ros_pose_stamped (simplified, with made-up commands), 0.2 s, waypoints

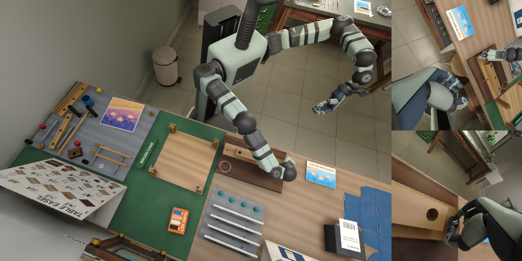R 588 -70 29, 1 0 -100, -15 99 0, 11, tips 14 22 91, 15 55 92, 5 38 54, -9 36 48. L 474 141 244, -32 -91 -27, -39 -14 91, 20, tips 12 -23 105, 18 -55 105, 3 -55 105, -10 -56 102. Base. Camera 526 -590 962, -33 26 -91, 55 83 3
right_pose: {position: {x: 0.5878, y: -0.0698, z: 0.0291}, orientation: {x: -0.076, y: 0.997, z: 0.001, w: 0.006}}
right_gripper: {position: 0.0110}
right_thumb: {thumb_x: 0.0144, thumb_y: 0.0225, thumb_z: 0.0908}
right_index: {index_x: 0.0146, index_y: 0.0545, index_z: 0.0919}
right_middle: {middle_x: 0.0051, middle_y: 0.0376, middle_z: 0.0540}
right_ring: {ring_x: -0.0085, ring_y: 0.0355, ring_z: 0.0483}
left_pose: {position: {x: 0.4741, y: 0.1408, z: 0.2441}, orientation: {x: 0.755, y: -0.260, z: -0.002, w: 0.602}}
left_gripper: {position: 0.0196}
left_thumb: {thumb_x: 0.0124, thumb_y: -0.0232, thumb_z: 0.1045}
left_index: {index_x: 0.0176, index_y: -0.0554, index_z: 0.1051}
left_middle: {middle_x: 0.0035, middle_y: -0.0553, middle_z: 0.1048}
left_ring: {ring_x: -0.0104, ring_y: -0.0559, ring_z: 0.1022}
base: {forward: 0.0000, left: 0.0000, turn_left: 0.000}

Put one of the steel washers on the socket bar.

right_pose: {position: {x: 0.5877, y: -0.0698, z: 0.0268}, orientation: {x: -0.076, y: 0.997, z: 0.001, w: 0.006}}
right_gripper: {position: 0.0000}
right_thumb: {thumb_x: 0.0142, thumb_y: 0.0267, thumb_z: 0.0889}
right_index: {index_x: 0.0156, index_y: 0.0491, index_z: 0.0897}
right_middle: {middle_x: 0.0051, middle_y: 0.0377, middle_z: 0.0540}
left_pose: {position: {x: 0.4742, y: 0.1408, z: 0.2441}, orientation: {x: 0.755, y: -0.260, z: -0.002, w: 0.602}}
left_gripper: {position: 0.0191}
left_thumb: {thumb_x: 0.0123, thumb_y: -0.0232, thumb_z: 0.1045}
left_index: {index_x: 0.0176, index_y: -0.0556, index_z: 0.1051}
left_middle: {middle_x: 0.0035, middle_y: -0.0547, middle_z: 0.1049}
left_ring: {ring_x: -0.0105, ring_y: -0.0557, ring_z: 0.1022}
